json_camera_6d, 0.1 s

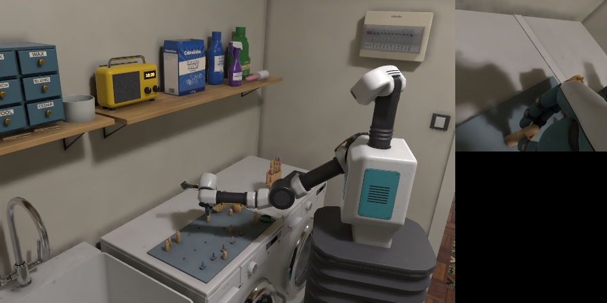R -88 270 1676, -2 93 37, 10 -37 92, 9, tips 14 33 124, 23 58 125, 6 58 125, -10 43 56, -22 42 51. Base. Camera 1761, 3 -94 -35
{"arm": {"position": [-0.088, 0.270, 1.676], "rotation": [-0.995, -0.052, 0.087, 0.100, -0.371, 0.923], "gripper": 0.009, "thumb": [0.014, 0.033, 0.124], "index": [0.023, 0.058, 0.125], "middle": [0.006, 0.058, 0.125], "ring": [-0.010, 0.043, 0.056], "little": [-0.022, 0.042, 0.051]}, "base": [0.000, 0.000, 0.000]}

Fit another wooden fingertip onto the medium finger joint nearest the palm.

{"arm": {"position": [-0.087, 0.270, 1.677], "rotation": [-0.995, -0.051, 0.088, 0.100, -0.371, 0.923], "gripper": 0.000, "thumb": [0.014, 0.036, 0.123], "index": [0.023, 0.056, 0.125], "middle": [0.006, 0.055, 0.124], "ring": [-0.010, 0.043, 0.056], "little": [-0.022, 0.042, 0.051]}, "base": [0.000, 0.000, 0.000]}
